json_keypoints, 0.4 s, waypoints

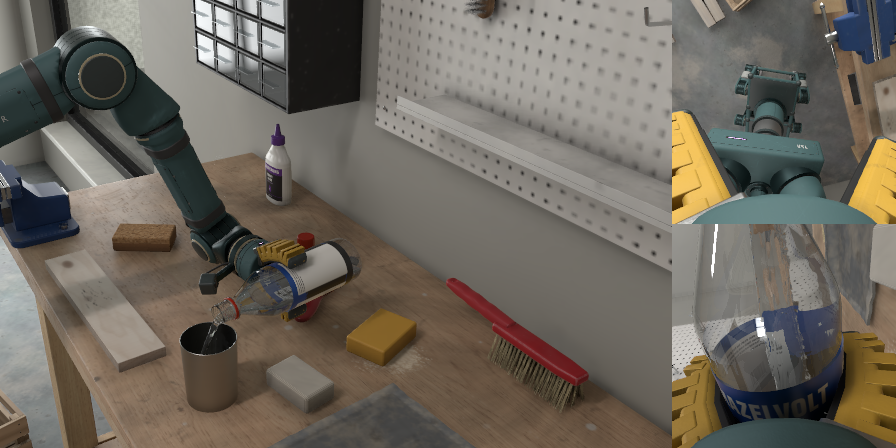R 132 -756 130, -77 -64 0, 0 0 -100, 63. L 465 -13 427, 0 0 -100, 0 -100 0, 87. Camera -804 -752 714, 89 -6 -46, -5 -100 2
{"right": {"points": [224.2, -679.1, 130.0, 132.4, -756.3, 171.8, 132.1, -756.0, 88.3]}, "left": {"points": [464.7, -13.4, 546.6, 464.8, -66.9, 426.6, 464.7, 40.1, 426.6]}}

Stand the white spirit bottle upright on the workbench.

{"right": {"points": [224.2, -679.3, 117.0, 136.6, -761.7, 153.2, 127.8, -751.0, 80.1]}, "left": {"points": [464.7, -13.1, 546.6, 464.7, -66.6, 426.6, 464.6, 40.4, 426.6]}}
